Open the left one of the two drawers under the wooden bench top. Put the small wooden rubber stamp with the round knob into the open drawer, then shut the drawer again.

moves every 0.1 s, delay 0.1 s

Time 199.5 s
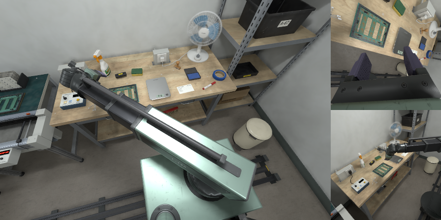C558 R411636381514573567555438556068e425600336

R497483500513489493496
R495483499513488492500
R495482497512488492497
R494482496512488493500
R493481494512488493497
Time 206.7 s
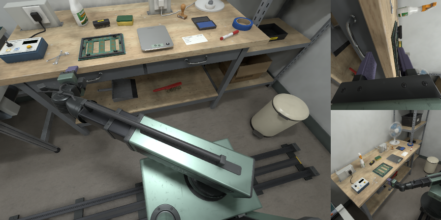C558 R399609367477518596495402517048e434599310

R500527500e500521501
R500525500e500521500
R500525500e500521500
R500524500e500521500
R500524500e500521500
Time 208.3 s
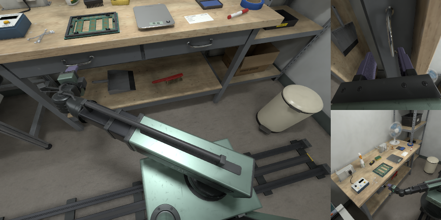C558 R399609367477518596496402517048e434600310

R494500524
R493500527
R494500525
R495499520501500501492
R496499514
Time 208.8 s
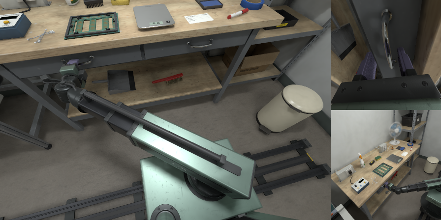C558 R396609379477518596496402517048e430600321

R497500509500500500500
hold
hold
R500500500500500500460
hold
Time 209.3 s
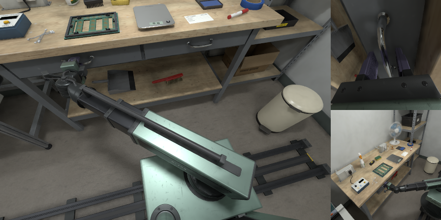C558 R395609384477517596496401517040e428600325

hold
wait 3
R501502499
R501502497
R502502493
R504502486
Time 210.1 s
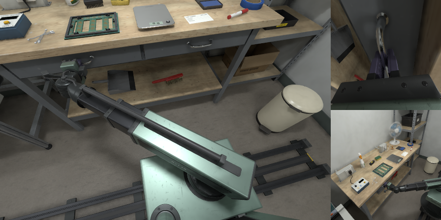C558 R395608384477517596497401517011e428600325

R506502479
R508502471
R509502464
R510502458
R511502454
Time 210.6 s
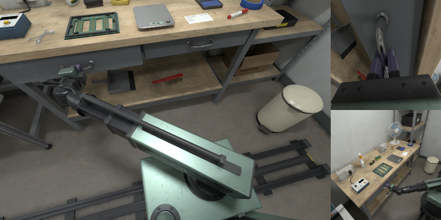C558 R398608372477517596497401516011e431600315

R512502453
R511502453
R511502453
R511502453
R511502453
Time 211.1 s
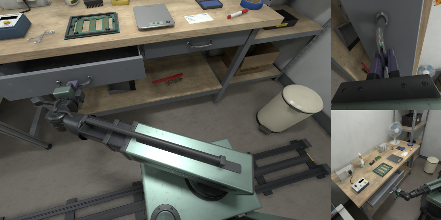C558 R404608347478517596497401516011e439600293

R511502453
R511502453
R510502455
R509502462
R507502470
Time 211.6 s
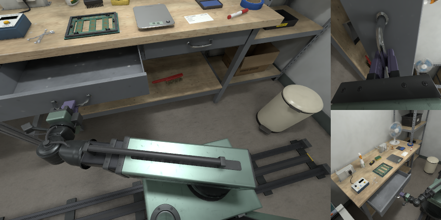C558 R410608321478517596497401516011e446600273

R504502479
R503502486500498500524
R501502492
hold
hold
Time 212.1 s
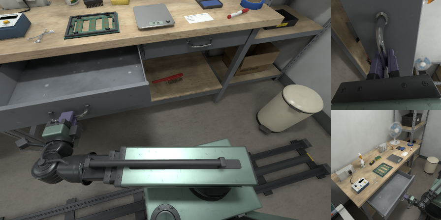C558 R413608311478516596497401516017e448600265

hold
hold
R501499499499500500515
R502500495
R502500489500500500500
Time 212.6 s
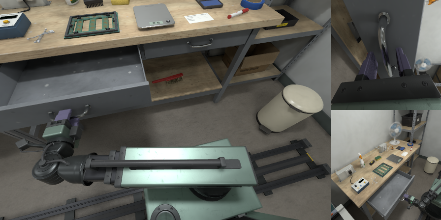C558 R413609311477517596496401517049e449600264

R503500482
R505500479
R505501482
R503501487
R502500493
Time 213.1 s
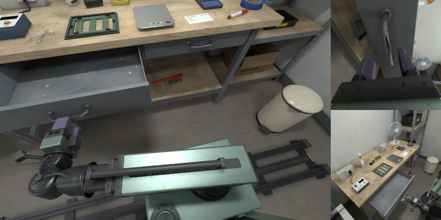C558 R415609302477517596496401517050e451600257

hold
hold
hold
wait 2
R499498500
R499493500e500493500
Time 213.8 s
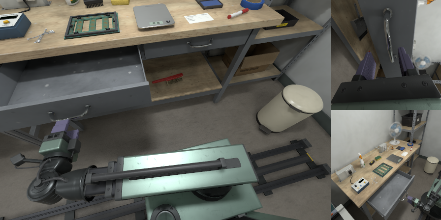C558 R416608300477517596496401517050e452600256

R500488500e500489500
R501485500e501485500
R500481500e500482500
R500477500e500479500
R500473500e500478500
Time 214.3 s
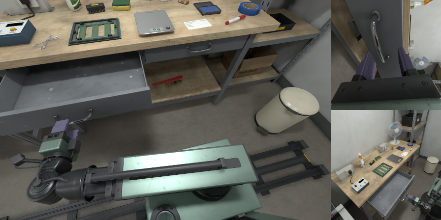C558 R415608300477517596496401517050e452601256

R500473500e500479500
R500474500e500479500
R500474500e500479500
R500475500e500479500
R500476500e500479500
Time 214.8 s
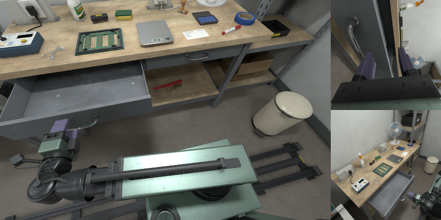C558 R416608300477515596497401515050e452601256

R500476500e500479500
R500474500e500479500
R500474500e500479500
R500475500e500479500
R500476500e500479500
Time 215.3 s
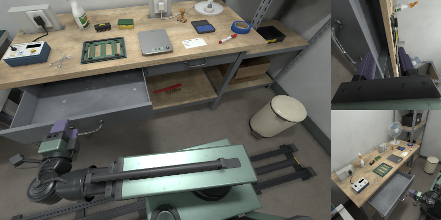C558 R416607300477515596497401515050e452601256

R500476500e500479500
R500476500e500479500
R500475500e500479500
R500476500e500479500
R500475500e500479500
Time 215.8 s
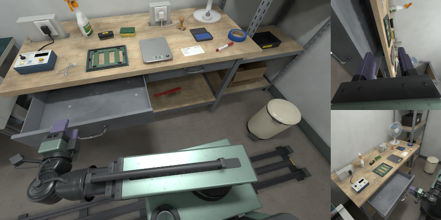C558 R416608300477515596497401515050e452601256

R500475500e500479500
R500476500e500479500
R500476500e500479500
R500476500e500479500
R500479500e500479500
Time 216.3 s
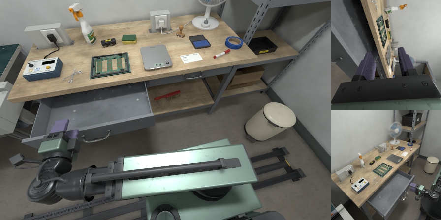C558 R416608300477516596497401515050e452601256

R500483500e500480500
R500487500e500486500
R500493500e500493500
hold
hold
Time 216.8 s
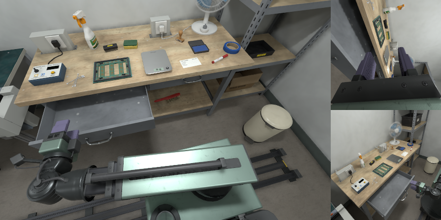C558 R416609300477517596496402517050e452600256

R499501511500501501500
R499501525499502503500
R503503538497503505500
R507504547496504506503
R511504551496505507500
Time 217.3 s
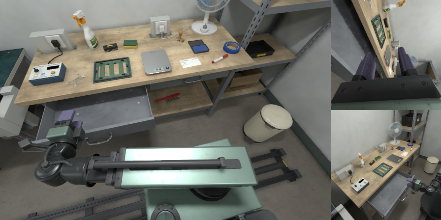C558 R416609313479519596502402520050e451600264

R516504550496506507500
R520504549496506508500
R522505548496505508500
R524505546496506508500
R526506546495506508500
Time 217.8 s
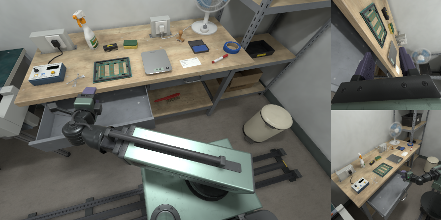C558 R426612340486524596519405526053e456600285

R528506545495506509500
R530506543495507509503
R532507542495507509500
R533507542495507509504
R535507540495507509500
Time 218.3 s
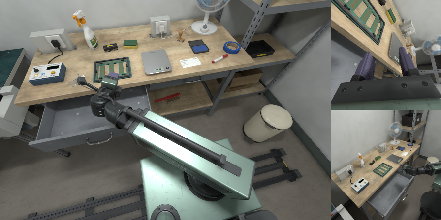C558 R442615365493531595538413532054e465600304

R535507539495507509500
R536508539495507510500
R536508538495507510500
R537508537495507510500
R537509537494508510503
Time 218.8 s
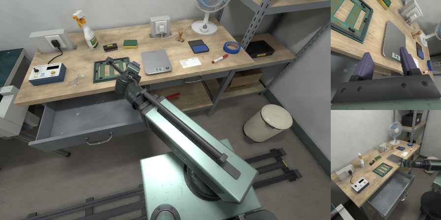C558 R461619387498540592557425534057e478600322

R537509537494508510500
R537509537494507510504
R538509537494508510500
R538509537494508510505
R537509537495508511500
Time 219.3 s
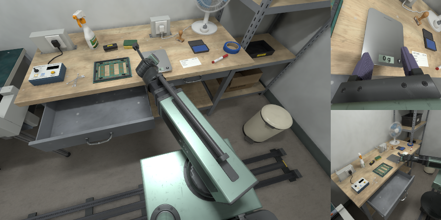C558 R482624408502550587575442532062e491600342

R536508537495508511500
R536509538494508510500
R536508538494507510500
R534508539494507510500
R533508540494508510504
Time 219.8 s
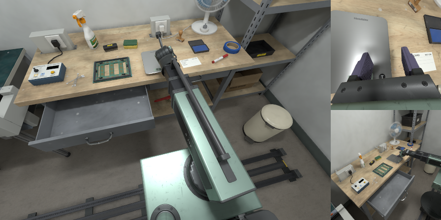C558 R501629429503559581589461525062e506600363

R532508541494508510500
R531507541494507510500
R528506542495506509500
R526506544495506509500
R523506545495507509500
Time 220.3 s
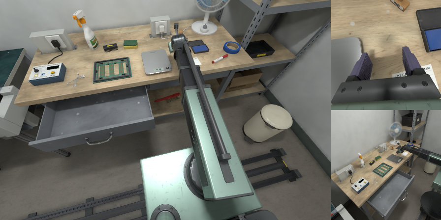C558 R518633452501568573597481516066e519600389

R520506547496507508503
R516505549496506507500
R511504548496505507500
R506503539497504506500
R501502528498503504500
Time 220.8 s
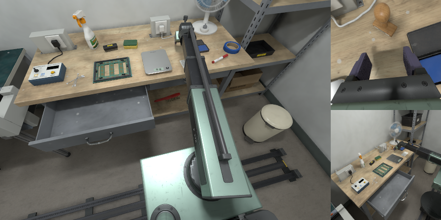C558 R527636478498574567600497506069e529600418

R499501515
hold
hold
hold
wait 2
R500500508
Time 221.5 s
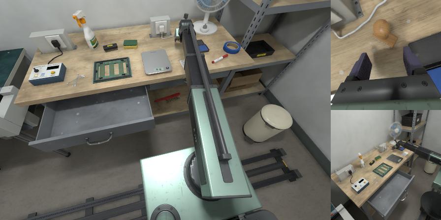C558 R527637484498575566600500504069e529600427

R499500517
R499501524
R499500527500500500493
R499500526
R499500520500500500483
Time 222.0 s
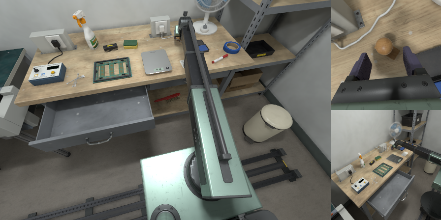C558 R526637494498575566600500504069e529600437

R499500514
R500500509
R500500504
hold
R500500500500500500460
